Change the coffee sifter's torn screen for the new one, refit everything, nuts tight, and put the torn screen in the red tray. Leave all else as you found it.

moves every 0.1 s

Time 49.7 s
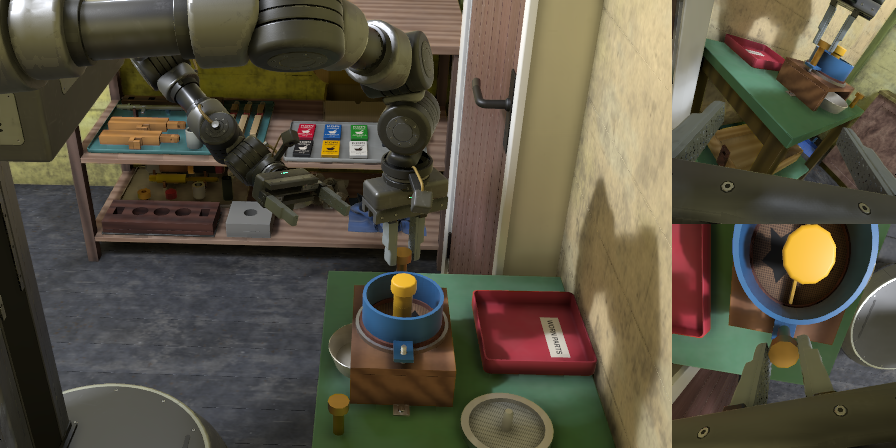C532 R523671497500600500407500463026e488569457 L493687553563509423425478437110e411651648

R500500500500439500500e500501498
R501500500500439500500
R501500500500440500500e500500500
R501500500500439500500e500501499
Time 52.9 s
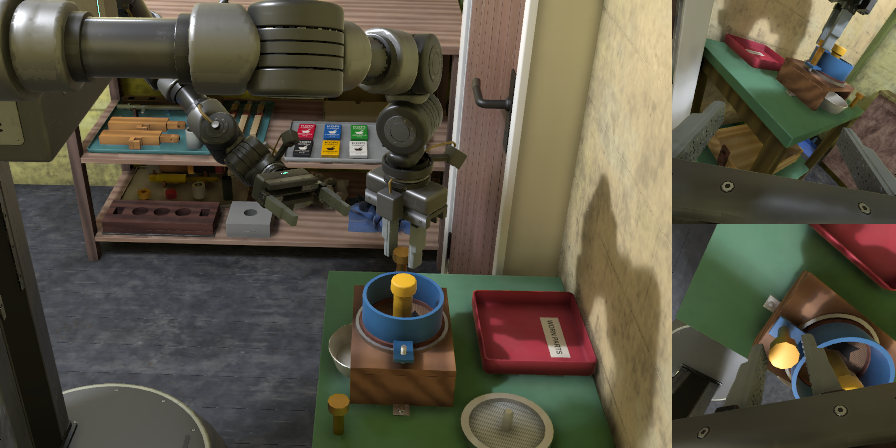C532 R523671496500600500564500423034e488578453 L493687553563509423425478437110e411651648

R499500500500560500500
R500499500500560500500e501500500
R500500500500561500500e501500501
R500500500499561500500e500497504
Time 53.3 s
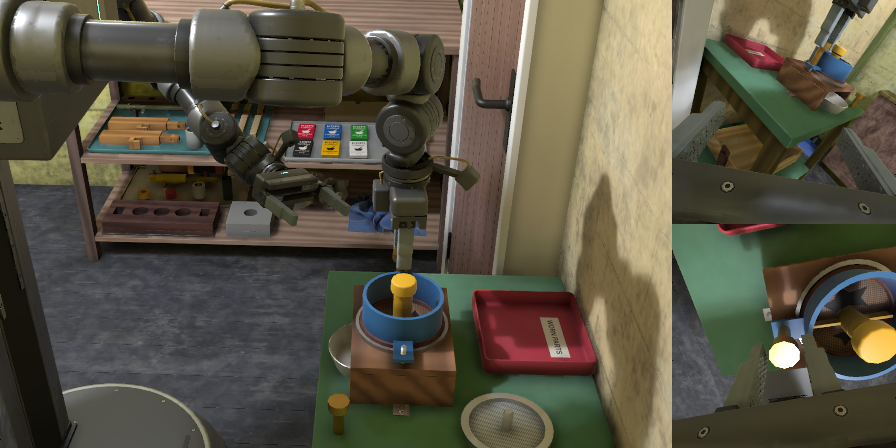C532 R523671496500600500492500400034e488578453 L493687553563509423425478437110e411650648

R500501500500561500500e501500501
R500499501500560500500e501500501
R500500500500560500500e501499501
R500500500500561500500e500499501
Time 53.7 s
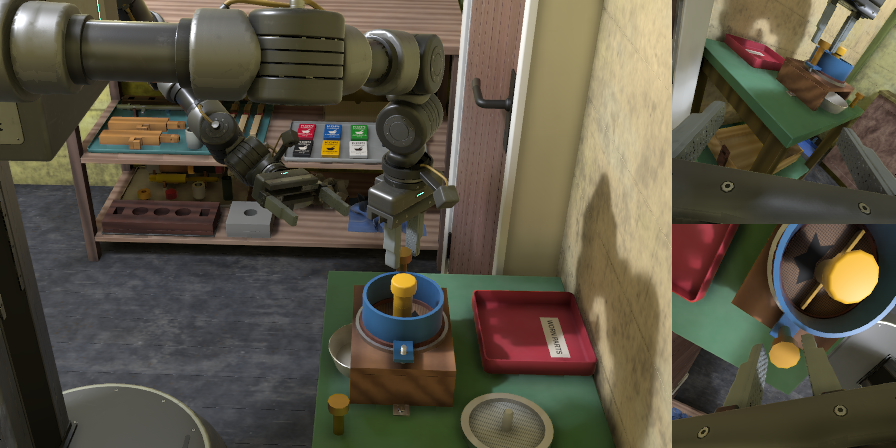C532 R523671497500600500424500435034e488579453 L493687553563509423425478437110e411651648

R500499500500560500500e500499500
R500499500500561500500e501500500
R500500499500560500500e500501499
R500500499500561500500e501498500
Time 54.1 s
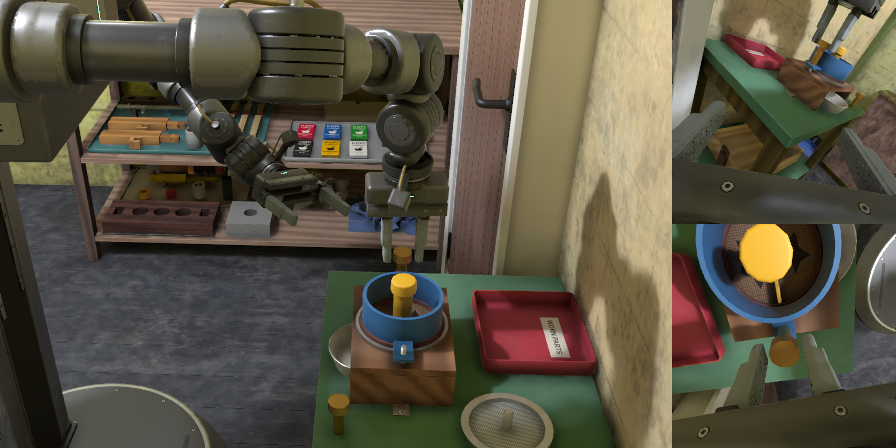C532 R523671497500600500400500508034e488578453 L493687553563509423425478437110e411651648

R499500500500561500500e501500500
R500500500500561500500e500500500
R500500500500560500500e501500500
R500500500500560500500e500500500
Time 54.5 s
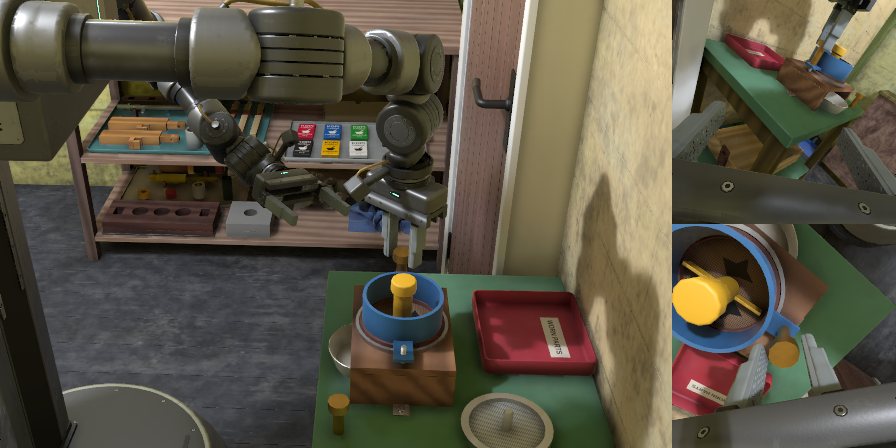C532 R523671496500600500435500576034e488578453 L493687553563509423425478437110e411651648

R500500500500559500500
R500499500500551500500
R500500500500542500500
R499500500500525500500
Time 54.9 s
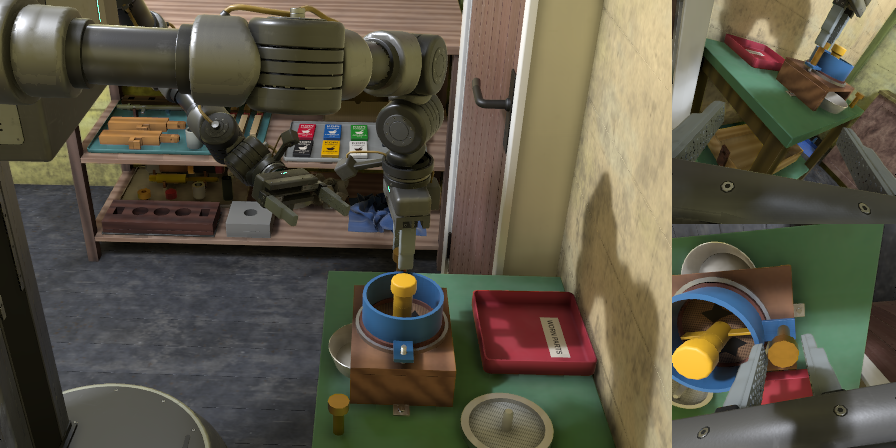C532 R523671497500600500496500600034e488581452 L493687553563509423425478437110e411651648

R499500500500511500500
hold
R500500500500500500465
hold
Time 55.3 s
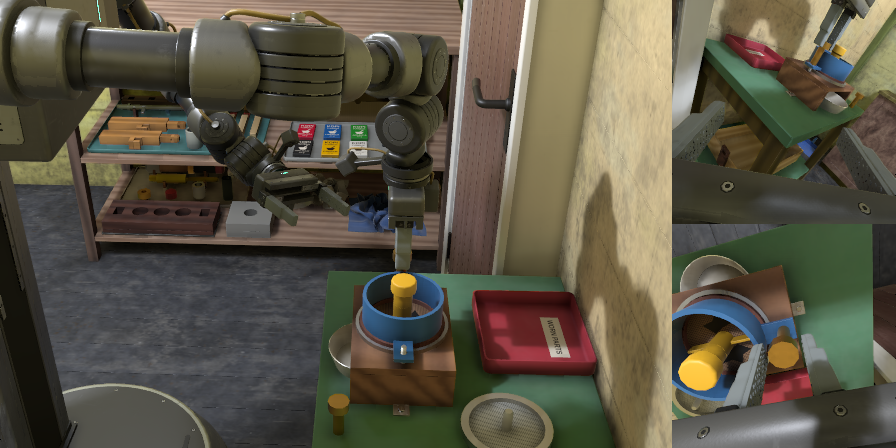C532 R523671497500600500506500600032e488582452 L493687553563509423425478437110e411651648

hold
hold
hold
hold
R500500500500483500500
